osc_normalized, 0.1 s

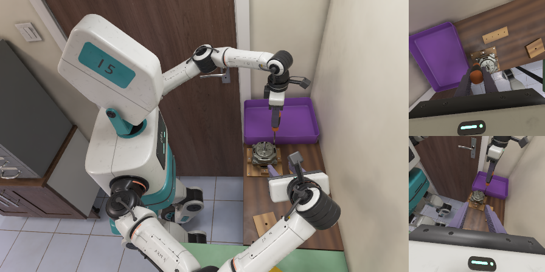R 505 -183 324, -1 77 -63, 100 0 0, 50. L 563 89 230, 0 1 -100, -33 -94 -1, 29. Base. Camera 347 -581 970, -6 66 -75, 99 -8 -15

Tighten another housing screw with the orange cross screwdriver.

[0.000, 0.000, 0.000, 0.000, 0.000, 0.000, 0.22, 0.001, 0.007, 0.000, -0.006, 0.001, -0.332, 1.00, 0.000, 0.000, 0.000]
